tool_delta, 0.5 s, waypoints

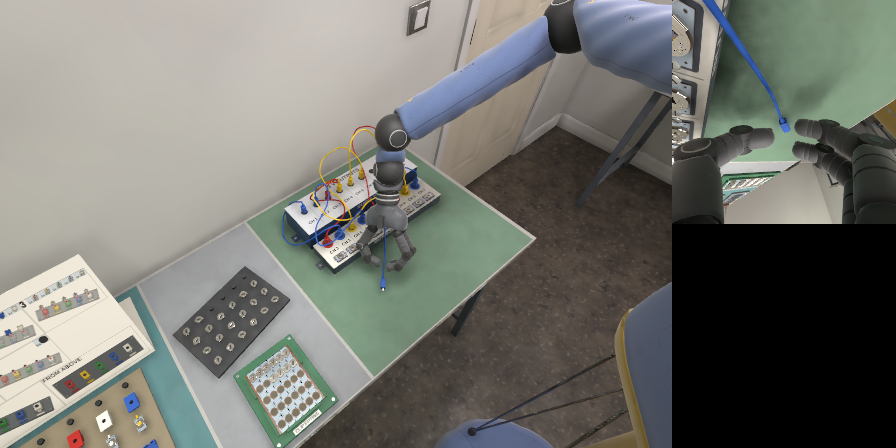R 95 880 536, -4 82 -58, 89 -23 -39, 22, tips 0 -23 159, 15 21 160, -15 21 160. Base. Camera 921, -3 79 62, 100 4 0

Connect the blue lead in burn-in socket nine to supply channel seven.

R489500549501501498499t500500500i500500500m500500500 B500500500
